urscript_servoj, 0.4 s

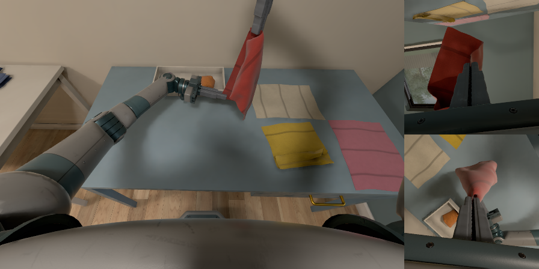R joints 110 30 -86 89 -73 104 -160, 621 -156 1283, 0 0 -100, -66 75 0, 3. L joints 52 14 -59 55 136 -69 -95, 654 -98 989, -22 -97 -8, 98 -22 0, 2. Torso joints 804. Base. Head 0 58. Camera 126 -1 1514, 53 0 -85, 0 -100 0
servoj([1.9202, 0.5240, -1.5008, 1.5498, -1.2681, 1.8164, -2.7928]) # right
rq_move(250) # right
servoj([0.9093, 0.2398, -1.0241, 0.9596, 2.3761, -1.2092, -1.6578]) # left
rq_move(251) # left
set_torso([0.804])
set_base([0.000, 0.000, 0.0000])
set_head([0.0004, 1.0115])

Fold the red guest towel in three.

servoj([1.9601, 0.5605, -1.4688, 1.6359, -1.2142, 1.8474, -2.7440]) # right
rq_move(252) # right
servoj([0.9808, 0.2497, -1.0344, 1.0267, 2.2992, -1.2042, -1.6843]) # left
rq_move(244) # left
set_base([0.000, 0.000, 0.0001])
set_head([0.0023, 1.0109])
